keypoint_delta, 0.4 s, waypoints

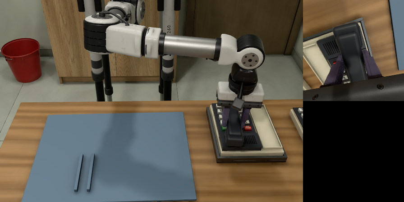R 224 625 657, 0 100 0, -100 0 8, 37. Base. Camera 725, 0 64 77, 100 0 0

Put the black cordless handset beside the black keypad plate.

R596505524492501504508501495 B500500500
